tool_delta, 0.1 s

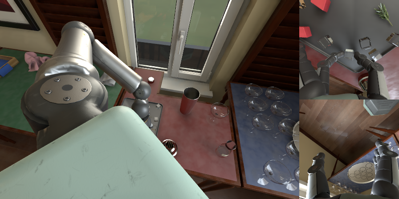R 625 398 -270, 0 100 0, -62 0 79, 126, tips 0 -75 145, 23 74 147, 0 74 147, -23 74 147. L -38 716 312, 0 100 0, 92 0 39, 22, tips 0 20 145, 23 -102 129, 0 -19 147, -23 -102 129. Base. Head 52 53. Camera 1480, 0 80 60, 100 0 0

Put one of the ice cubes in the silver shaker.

R500500500 L500506481500500500483t500493497i500504503m500511496r500504503 B500500500
